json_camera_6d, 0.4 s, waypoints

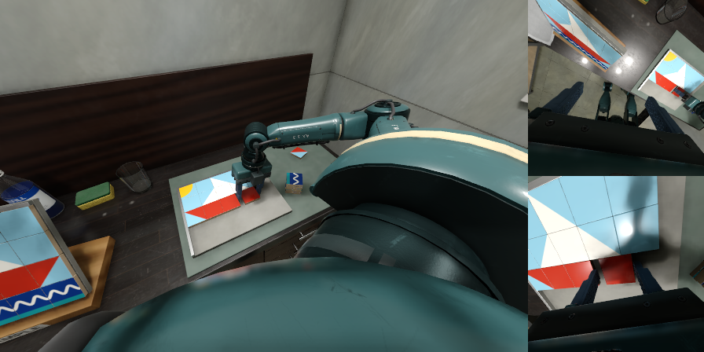R -50 54 587, -15 73 66, 88 -22 43, 61. L -391 -15 189, 0 70 72, 71 -51 49, 110. Base. Head -45 46. Camera 500, 0 -69 -72
{"right": {"position": [-0.050, 0.054, 0.587], "rotation": [-0.461, -0.644, 0.610, 0.875, -0.218, 0.432], "gripper": 0.061}, "left": {"position": [-0.391, -0.015, 0.189], "rotation": [-0.708, -0.505, 0.494, 0.706, -0.507, 0.494], "gripper": 0.110}, "base": [0.000, 0.000, 0.000], "head": [-0.779, 0.803]}

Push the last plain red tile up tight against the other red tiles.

{"right": {"position": [-0.064, 0.057, 0.583], "rotation": [-0.462, -0.648, 0.605, 0.870, -0.199, 0.452], "gripper": 0.061}, "left": {"position": [-0.391, -0.015, 0.189], "rotation": [-0.708, -0.504, 0.494, 0.706, -0.507, 0.494], "gripper": 0.110}, "base": [0.000, 0.000, 0.000], "head": [-0.779, 0.802]}
